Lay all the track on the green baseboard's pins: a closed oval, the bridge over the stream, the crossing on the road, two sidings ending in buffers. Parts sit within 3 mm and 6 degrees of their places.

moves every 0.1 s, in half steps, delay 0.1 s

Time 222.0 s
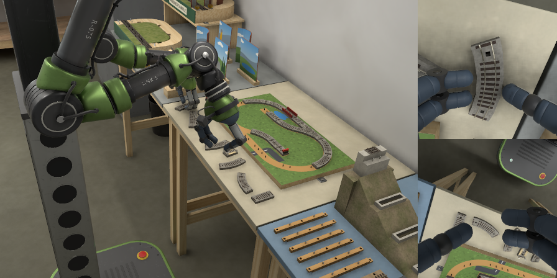C533 R510653474500600500418500557027t500477629i512522631m488522631e421607441 L484701613499600502447498585027t500522630i512479631m488479631e417621566

Lt500495500i500505500m500506500
Lt500495500i500505500m500506500
Lt500495499i500501499m500501499
Lt500498499i500502499m500502498
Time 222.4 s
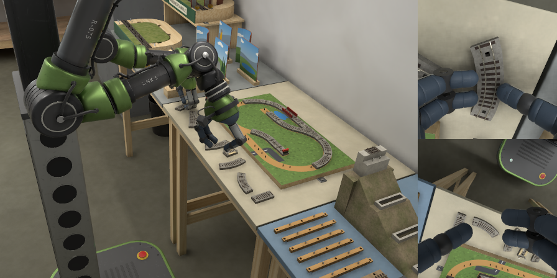C533 R510653474500600500418500557027t500477629i512522631m488522631e421607441 L484700613499600502447498585017t500518630i512483632m488484632e417621566

Lt500496497i500504497m500504497
Lt500494496i500506497m500507497
Lt500493496i500507497m500507497
L498498499
L498494499
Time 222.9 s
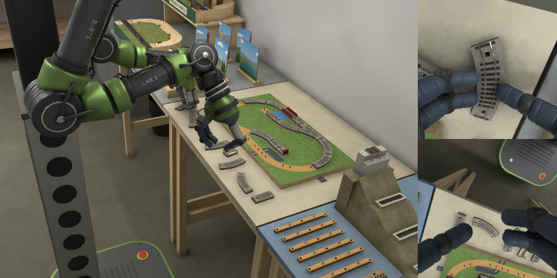C533 R510653474500600500418500557027t500477629i512522631m488522631e421607441 L484701613499600502447498585017t500517629i512483631m488484631e417621566

L498484499
L498470499
L503458499
L516448499500498500500
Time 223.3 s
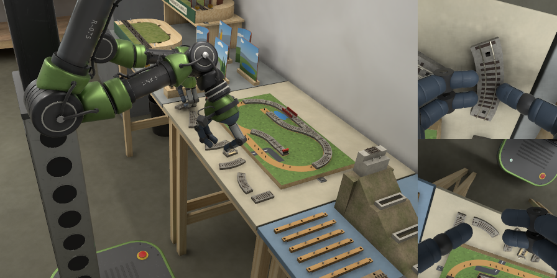C533 R510653474500600500418500557027t500477629i512522631m488522631e421607441 L483698613499600502447498585017t500517630i512483631m488484631e416621566

L534444498500494500500
L562452496500490500500
L584466496500486500500
L609482494500482500500
